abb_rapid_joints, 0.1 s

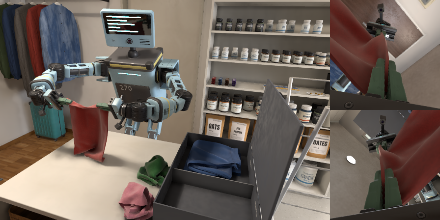R joints 116 37 -111 69 18 61 14, 607 -104 1105, 0 100 -1, -54 0 -84, 3. L joints 96 34 -72 67 -16 59 35, 614 75 1114, 1 -100 1, 54 2 84, 4. Torso joints 444. Base. Camera 1453 667 1467, -90 -28 -35, -31 95 4
T_ROB_R: MoveAbsJ [115.9,37.3,-110.7,68.6,18.2,61.5,14.3], vmax, fine, tool0;
T_ROB_R: g_MoveTo 3.0;
T_ROB_L: MoveAbsJ [96.1,34.3,-72.5,67.5,-15.9,58.7,35.0], vmax, fine, tool0;
T_ROB_L: g_MoveTo 4.3;
Set_torso [443.7];
Set_base [0.0,0.0,0.0];

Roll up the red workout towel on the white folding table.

T_ROB_R: MoveAbsJ [116.7,37.4,-112.3,69.3,19.8,61.0,22.0], vmax, fine, tool0;
T_ROB_R: g_MoveTo 0.0;
T_ROB_L: MoveAbsJ [97.8,34.8,-75.9,67.7,-12.6,58.1,42.0], vmax, fine, tool0;
T_ROB_L: g_MoveTo 6.5;
Set_torso [442.8];
